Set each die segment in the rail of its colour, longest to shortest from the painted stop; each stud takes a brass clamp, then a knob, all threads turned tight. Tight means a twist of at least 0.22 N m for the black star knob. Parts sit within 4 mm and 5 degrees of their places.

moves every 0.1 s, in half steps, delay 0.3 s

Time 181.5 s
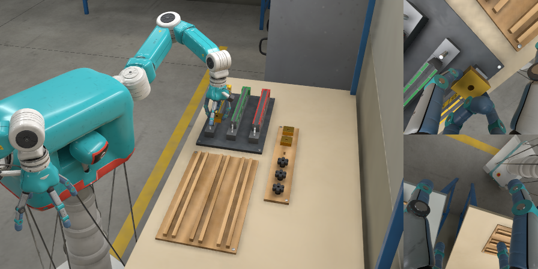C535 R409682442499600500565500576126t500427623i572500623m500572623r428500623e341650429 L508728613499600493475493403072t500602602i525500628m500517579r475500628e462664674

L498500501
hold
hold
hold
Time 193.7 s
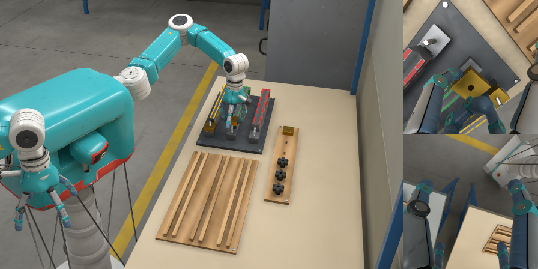C535 R409682442499600500565500576126t500427623i572500623m500572623r428500623e341650429 L525730610498600494475493404072t500602602i525500627m500517579r475500628e478665666

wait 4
L500498500
hold
hold
hold
L498496501500498500500
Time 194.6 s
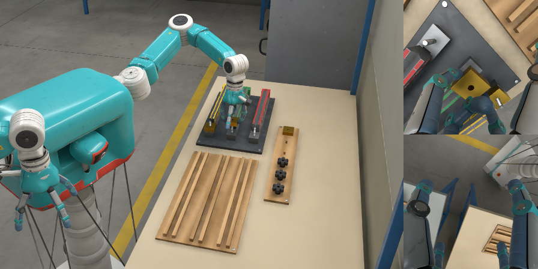C535 R409682442499600500565500576126t500427623i572500623m500572623r428500623e341650429 L525730610498600494475493404072t500602602i525500627m500517579r475500628e478665666

L498498501
L498502501
L498504501
L498506501
L498506501
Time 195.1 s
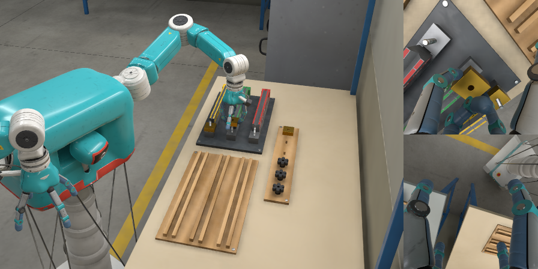C535 R409682442499600500565500576126t500427623i572500623m500572623r428500623e341650429 L525731610498600494475493403072t500602602i525500627m500517579r475500628e478664666

L498508501
L500508500
L500506500
L500506500
